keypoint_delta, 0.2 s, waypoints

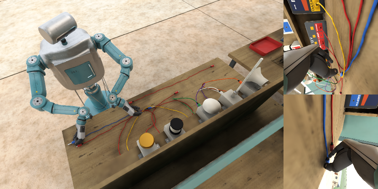R -531 982 325, -70 62 -36, 46 0 -89, 13, tips 15 27 124, 15 67 126, 7 43 74. L -82 937 526, 70 61 37, -47 1 88, 13, tips 15 -27 124, 15 -67 125, 6 -44 74. Base. Camera 995, -6 81 58, 100 7 0

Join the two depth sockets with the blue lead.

R500501500502499496498499504t500501500i500498500m500500500 L500500500502501496498501504t500500500i499500500m500500500 B500500500
